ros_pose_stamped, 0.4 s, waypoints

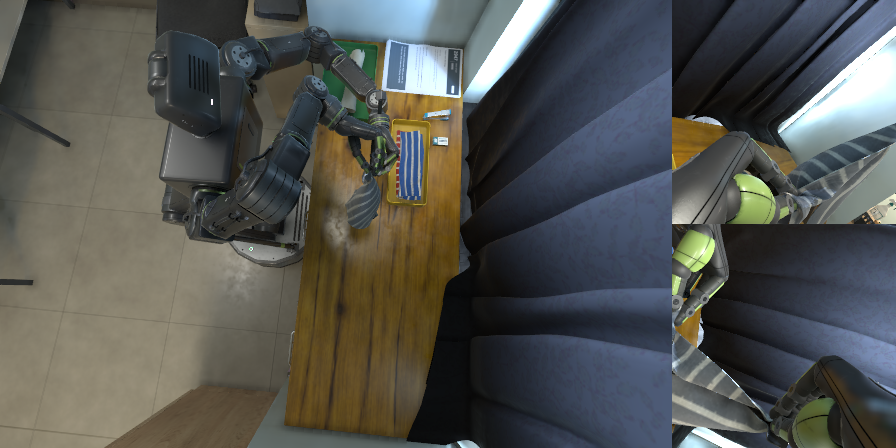R 429 -66 1150, 28 -87 -40, 95 32 -1, 0, tips 14 42 124, 21 50 126, 3 51 127, -12 47 122, -27 49 109. L 449 -4 985, -46 -88 -5, -89 47 -1, 0, tips 13 -39 125, 19 -48 125, 5 -49 125, -13 -47 122, -28 -49 109. Base. Camera 367 -360 1922, -2 20 -98, 100 8 0
right_pose: {position: {x: 0.4287, y: -0.0664, z: 1.1496}, orientation: {x: 0.487, y: 0.681, z: -0.325, w: 0.441}}
right_gripper: {position: 0.0000}
right_thumb: {thumb_x: 0.0141, thumb_y: 0.0416, thumb_z: 0.1244}
right_index: {index_x: 0.0209, index_y: 0.0504, index_z: 0.1256}
right_middle: {middle_x: 0.0035, middle_y: 0.0515, middle_z: 0.1269}
right_ring: {ring_x: -0.0122, ring_y: 0.0473, ring_z: 0.1220}
right_little: {little_x: -0.0275, little_y: 0.0490, little_z: 0.1091}
left_pose: {position: {x: 0.4495, y: -0.0045, z: 0.9852}, orientation: {x: 0.371, y: -0.621, z: 0.360, w: 0.590}}
left_gripper: {position: 0.0000}
left_thumb: {thumb_x: 0.0132, thumb_y: -0.0389, thumb_z: 0.1253}
left_index: {index_x: 0.0189, index_y: -0.0481, index_z: 0.1248}
left_middle: {middle_x: 0.0046, middle_y: -0.0492, middle_z: 0.1252}
left_ring: {ring_x: -0.0130, ring_y: -0.0467, ring_z: 0.1220}
left_little: {little_x: -0.0280, little_y: -0.0490, little_z: 0.1093}
base: {forward: 0.0000, left: 0.0000, turn_left: 0.000}

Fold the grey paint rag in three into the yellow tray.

right_pose: {position: {x: 0.4284, y: -0.0666, z: 1.1497}, orientation: {x: 0.487, y: 0.681, z: -0.325, w: 0.441}}
right_thumb: {thumb_x: 0.0174, thumb_y: 0.0633, thumb_z: 0.1143}
right_index: {index_x: 0.0196, index_y: 0.0364, index_z: 0.1193}
right_middle: {middle_x: 0.0045, middle_y: 0.0431, middle_z: 0.1222}
right_ring: {ring_x: -0.0122, ring_y: 0.0481, ring_z: 0.1220}
right_little: {little_x: -0.0272, little_y: 0.0492, little_z: 0.1091}
left_pose: {position: {x: 0.4495, y: -0.0044, z: 0.9851}, orientation: {x: 0.371, y: -0.621, z: 0.360, w: 0.589}}
left_thumb: {thumb_x: 0.0177, thumb_y: -0.0646, thumb_z: 0.1147}
left_index: {index_x: 0.0194, index_y: -0.0367, index_z: 0.1201}
left_middle: {middle_x: 0.0049, middle_y: -0.0430, middle_z: 0.1220}
left_ring: {ring_x: -0.0130, ring_y: -0.0473, ring_z: 0.1220}
base: {forward: 0.0001, left: 0.0000, turn_left: 0.000}
